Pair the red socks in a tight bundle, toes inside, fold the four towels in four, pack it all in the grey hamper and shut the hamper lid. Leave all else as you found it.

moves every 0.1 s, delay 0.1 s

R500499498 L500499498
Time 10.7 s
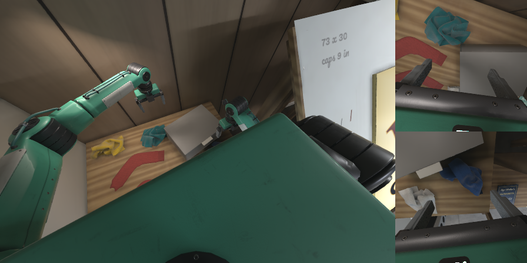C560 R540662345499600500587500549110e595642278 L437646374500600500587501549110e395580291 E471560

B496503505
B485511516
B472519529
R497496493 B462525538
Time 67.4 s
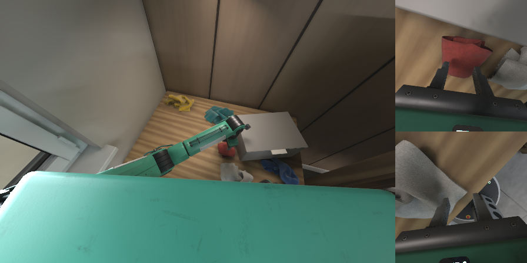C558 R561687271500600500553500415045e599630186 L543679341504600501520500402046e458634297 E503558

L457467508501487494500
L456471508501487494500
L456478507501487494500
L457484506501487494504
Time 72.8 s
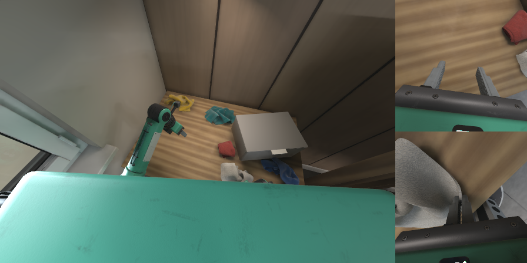C558 R561695274500600500553500415004e598632188 L476656348530594517574488434060e423649267 E503558

R496494508503501502500 L499499499502500498500
R491486516506502504500 L497499500503500497500
R488480521508503505500e497505506 L496499500503500497500
R487477520508503505500 L496499500504499497500
R487476521508502505500 L497499499504499496500
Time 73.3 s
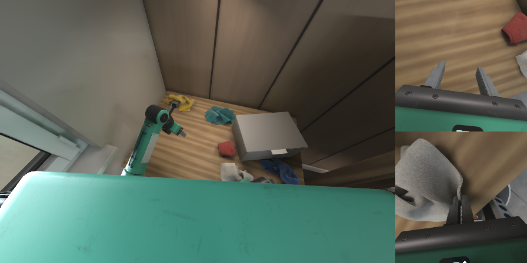C558 R558690279495600507550508414004e596633189 L476656349532593520574488434060e422649265 E503558

R486476522508502505500 L497498499504500496500
R485475523508502505500 L497498500503500497500
R484474523508503505500 L497499500504500497500
R482473523509503508500 L497499500505500496500
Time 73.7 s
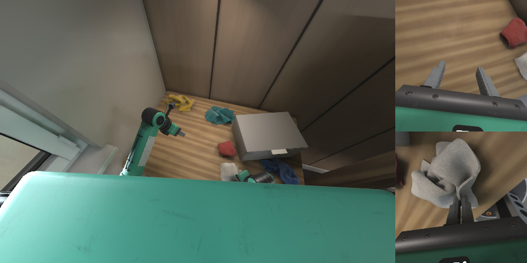C558 R553680288489598518547521414004e593637192 L474656349537590525574488434060e421650261 E503558

R481472524510502510500 L497498499506499495500
R479470525510501511500 L496498499506499495500
R477469526510502512500e489509515 L496498499506500495500
R475468528510502512500 L496498500506500495500
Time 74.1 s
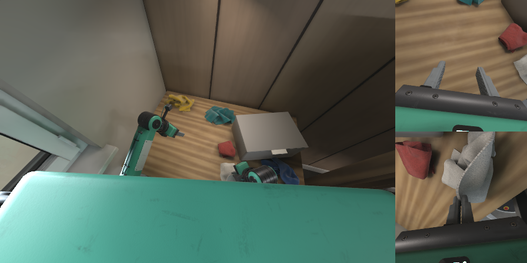C558 R545669298477592531540538417004e588640196 L473655349542585532574488433060e419650255 E503558

R474468528510502512500 L496498500507499495500
R475467528510502512500 L496498500507499495500
R475466527510502512500 L496497500507499495500
R476465527510502512500 L497498499506500494500
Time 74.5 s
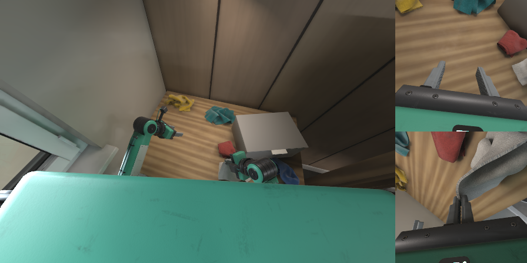C558 R534656310463582544529555422004e582645204 L471655349547579540573490433060e417650248 E503558

R478465527510502512500 L498498500506500494500
R479464527508501512500 L498498500506499495500
R481463527506501511500 L498498500507499496500
R482462527504501511500 L498498500507500496500
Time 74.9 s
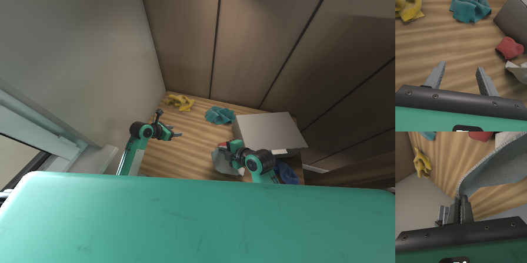C558 R525641321451568554517568429004e573649213 L470654350553571546573490432060e417650243 E503558

R482460527503501510500 L498498500507500496500
R481459527503500510500 L498498500506500496500
R482459526503500510500 L498498501506500496500
R484460526503501510500e481500544 L498498501507500496500
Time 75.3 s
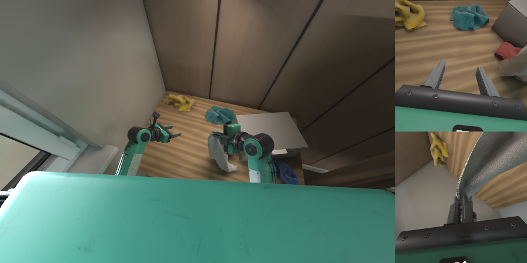C558 R517625333443558558506573432004e564653231 L470654350557563553573492432060e416650237 E503558

R486460525503501510500 L499499500507500496500
R488462524503501510500 L500498500507500496500
R491464523503501510500 L500498501506500496500
R494468522502501508500 L500498501506500496500e502500493
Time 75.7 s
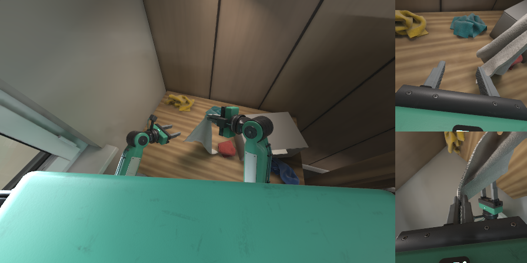C558 R511609344436547560495576435004e555652248 L469653350560555558572494431060e415649232 E503558

R497470521501500506500 L500498500505500497503
R498471519500500504500 L501498500504500497500
R499473519499501503500 L501498500504501498500
R499474518499501503500 L501499500504501498500
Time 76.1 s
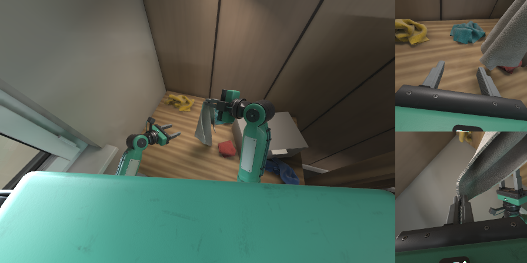C558 R509597353432541561488576436004e550648263 L469653351562548562572496431063e415649229 E503558

R498475518499501503500e503487535 L500499500504500498503
R499476517499500503500e506487533 L500499500504500497500
R501477517499500502500 L501498500504501497500
R501479516499500502500 L501498499504501498500
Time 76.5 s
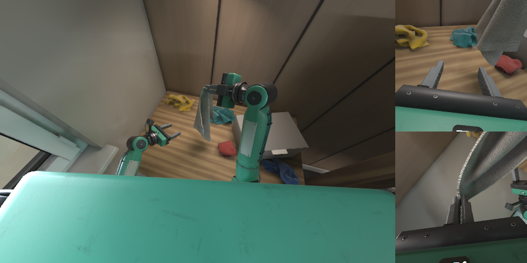C558 R508586361431539561484574434004e550643277 L469653352564542564571498430066e414649228 E503558

R501480516499501503500 L501498499504501498503
R501482515499501503500e507488523 L501499500504500498500
R502484513499501502500e518489522 L501499500504500498500
R503490508e515493514
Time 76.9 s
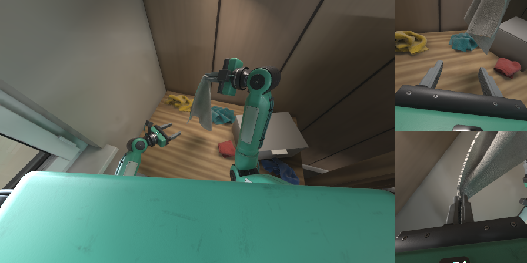C558 R508578368430538560481572433004e549638288 L469652352566536565570499429069e413648227 E503558

R503495502500500501500e506497505
hold
hold
hold
